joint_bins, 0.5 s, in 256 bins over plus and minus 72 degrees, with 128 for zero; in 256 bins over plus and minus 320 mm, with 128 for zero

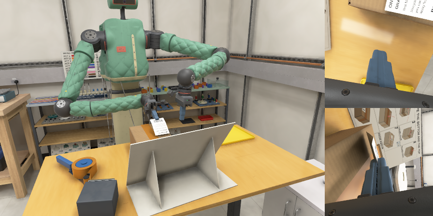R joints 40 26 -80 114 -30 -83 -7, 704 50 174, 96 0 -28, 28 0 96, 0. L joints 74 41 -87 97 80 -78 -34, 799 159 198, 0 -10 -99, -100 0 0, 0. Torso joints 830. Base. Camera 1733 -238 570, -91 29 -30, 31 95 -3

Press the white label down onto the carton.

128 127 133 128 155 124 121 0 126 115 125 126 123 130 140 1 128 128 128 128
